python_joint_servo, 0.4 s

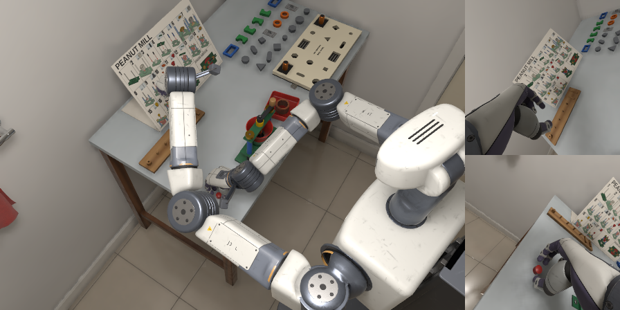R joints 77 7 -107 91 37 -67 90, 532 87 23, -1 0 -100, 98 20 -1, 31, tips 15 24 124, 24 70 125, 6 70 125, -10 40 66, -22 39 60. L joints 82 10 -55 61 51 -80 21, 730 37 301, 0 1 -100, -94 33 0, 15, tips 15 -25 125, 15 -68 125, 6 -43 74, -10 -40 66, -21 -40 59. Torso joints 743. Base. Camera 45 480 1268, 38 -36 -85, -71 -70 -2
right.servo_j([1.344, 0.129, -1.863, 1.581, 0.653, -1.178, 1.568])
right.gripper.move(0.031)
right.move_thumb(0.015, 0.024, 0.124)
right.move_index(0.024, 0.070, 0.125)
right.move_middle(0.006, 0.070, 0.125)
right.move_ring(-0.010, 0.040, 0.066)
right.move_little(-0.022, 0.039, 0.060)
left.servo_j([1.437, 0.180, -0.953, 1.060, 0.884, -1.403, 0.367])
left.gripper.move(0.015)
left.move_thumb(0.015, -0.025, 0.125)
left.move_index(0.015, -0.068, 0.125)
left.move_middle(0.006, -0.043, 0.074)
left.move_ring(-0.010, -0.040, 0.066)
left.move_little(-0.021, -0.040, 0.059)
torso.move(0.743)
base.move(0.000, 0.000, 0.000)

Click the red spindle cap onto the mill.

right.servo_j([1.330, 0.126, -1.869, 1.567, 0.639, -1.168, 1.570])
right.gripper.move(0.025)
right.move_thumb(0.015, 0.028, 0.124)
right.move_index(0.024, 0.065, 0.125)
right.move_middle(0.006, 0.066, 0.125)
right.move_ring(-0.010, 0.040, 0.065)
right.move_little(-0.021, 0.039, 0.059)
left.gripper.move(0.016)
left.move_thumb(0.015, -0.026, 0.125)
left.move_index(0.015, -0.069, 0.125)
left.move_middle(0.006, -0.044, 0.074)
